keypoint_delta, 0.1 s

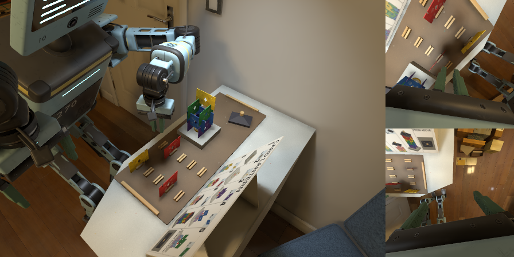R -273 415 264, 0 100 0, -43 0 -90, 110. L -105 608 587, 0 100 0, -98 0 21, 17. Base. Camera 757, 2 72 69, 100 -3 0

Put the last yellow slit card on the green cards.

R500500500 L477519482501500504498500494
